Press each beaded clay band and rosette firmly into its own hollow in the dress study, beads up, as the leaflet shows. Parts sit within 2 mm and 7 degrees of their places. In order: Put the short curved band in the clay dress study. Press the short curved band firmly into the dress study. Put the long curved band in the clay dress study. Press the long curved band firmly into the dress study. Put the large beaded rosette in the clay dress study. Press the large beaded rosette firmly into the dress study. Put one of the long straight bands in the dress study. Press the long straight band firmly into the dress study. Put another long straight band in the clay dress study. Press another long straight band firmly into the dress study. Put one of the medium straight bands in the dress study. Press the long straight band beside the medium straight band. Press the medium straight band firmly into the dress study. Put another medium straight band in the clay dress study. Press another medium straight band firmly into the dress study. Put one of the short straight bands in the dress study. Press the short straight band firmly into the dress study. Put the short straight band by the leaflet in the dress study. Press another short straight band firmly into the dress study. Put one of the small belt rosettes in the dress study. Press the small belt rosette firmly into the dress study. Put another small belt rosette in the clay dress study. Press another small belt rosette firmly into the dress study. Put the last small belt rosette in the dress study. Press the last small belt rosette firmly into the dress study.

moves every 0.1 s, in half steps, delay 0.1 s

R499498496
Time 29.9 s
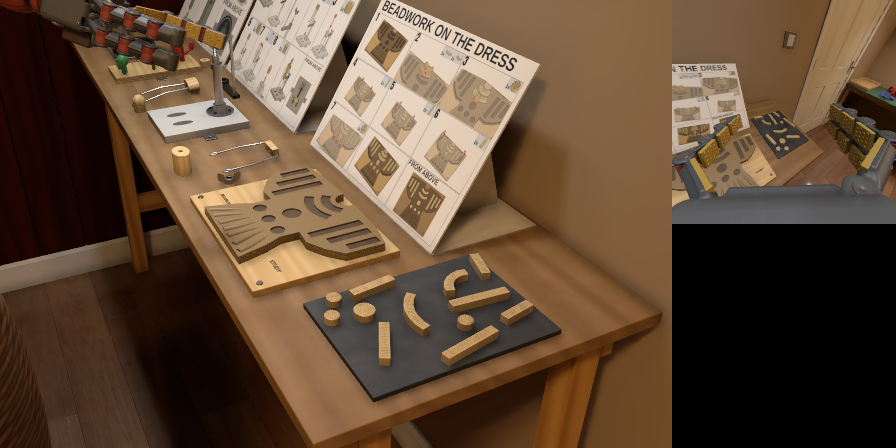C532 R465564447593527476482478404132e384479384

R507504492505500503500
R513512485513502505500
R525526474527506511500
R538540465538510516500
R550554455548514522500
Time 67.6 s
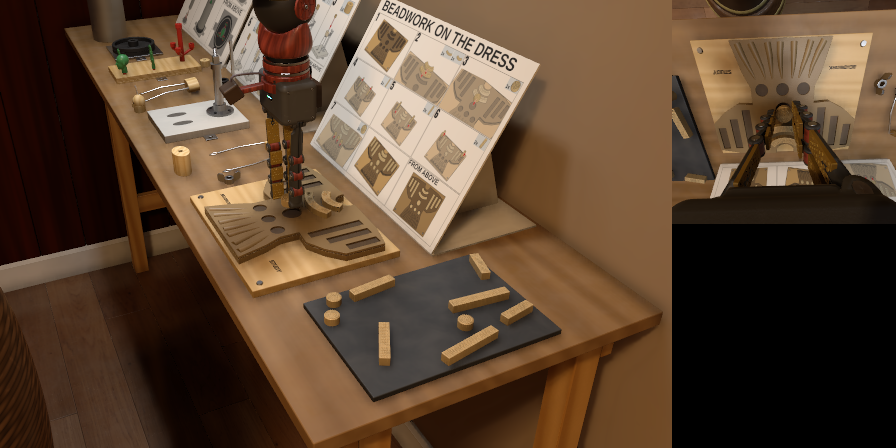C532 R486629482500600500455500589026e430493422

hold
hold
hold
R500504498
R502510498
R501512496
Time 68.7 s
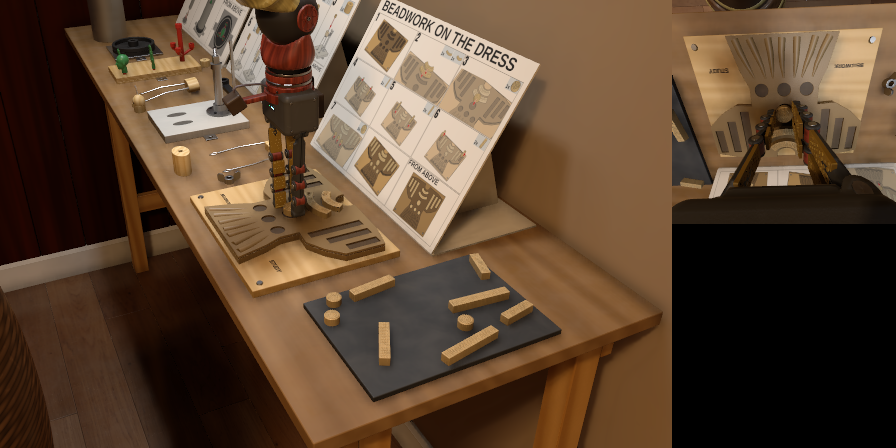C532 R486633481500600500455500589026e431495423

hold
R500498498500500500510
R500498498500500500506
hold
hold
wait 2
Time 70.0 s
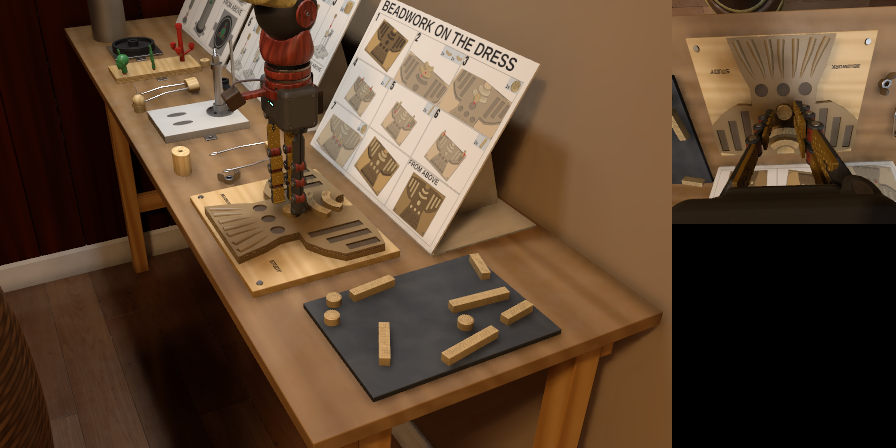C532 R486631482500600502455498589032e430494422

R492490518516500509500
R493496514514500507500
R495502507509500504500
R496506501
R498506498502500502500
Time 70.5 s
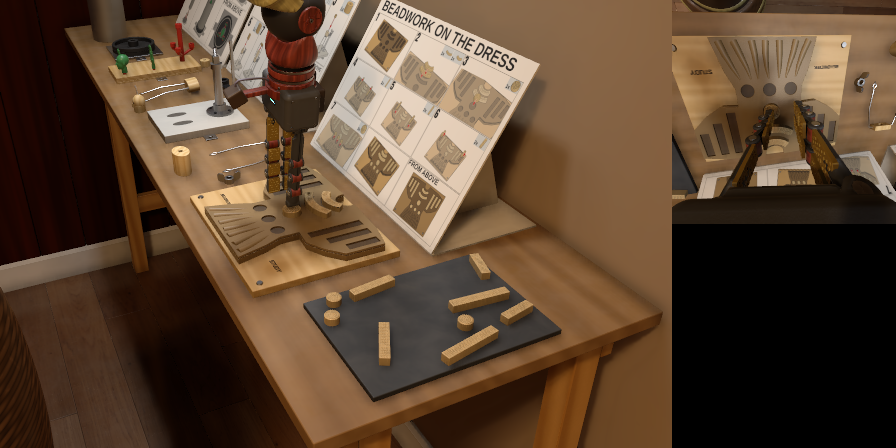C532 R484630486493599513455485588032e431494420

R499506496
R501506496
R499508496
hold
R498508498
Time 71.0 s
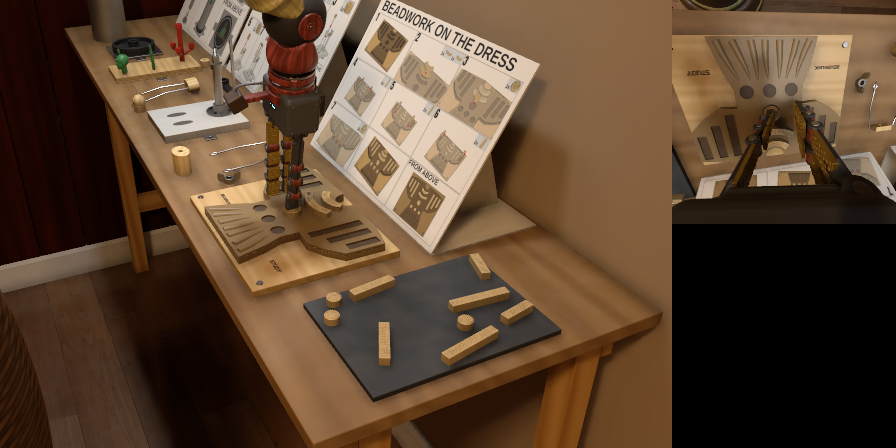C532 R484631486493599514456484588032e432494420

hold
hold
R498498500
R498488500
R498480500
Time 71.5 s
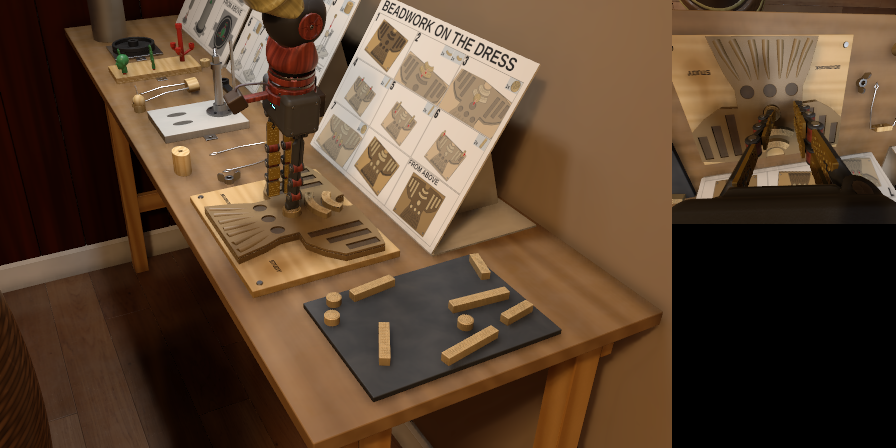C532 R484631485493599513456485588032e432495421

R500476498
R499482496
hold
hold
hold
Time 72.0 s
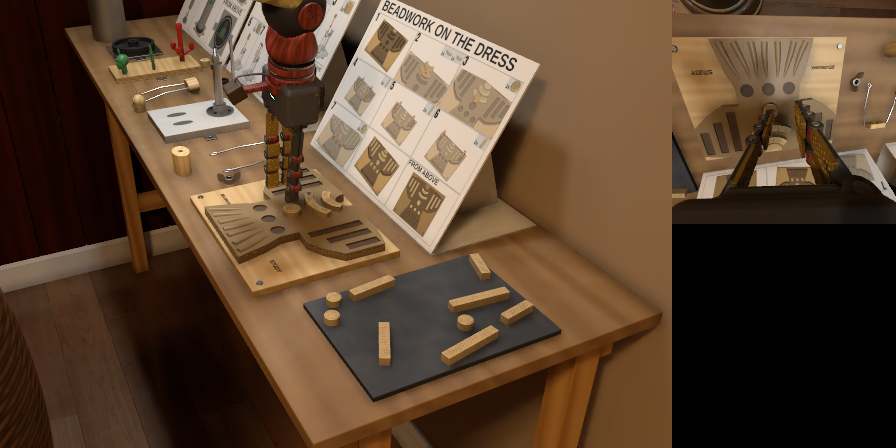C532 R484628486493599514456484588032e431492420

R509492486500500500491
R520486469500500498500
R537484443500498498500
R549490424498496498500
R561496411495494497500
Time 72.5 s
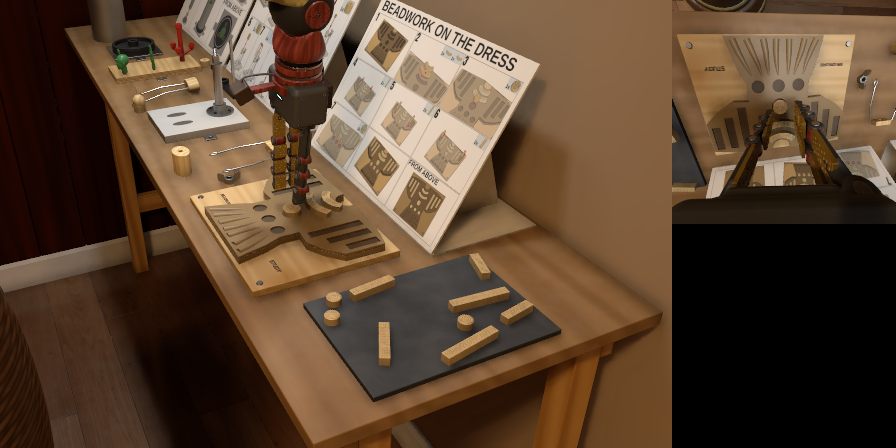C532 R487627482493599514455485588032e432491416

R564498408493494497500
R566498406493494495500
R566498406495492495500
R563496405495492495500
R563496405493492495500
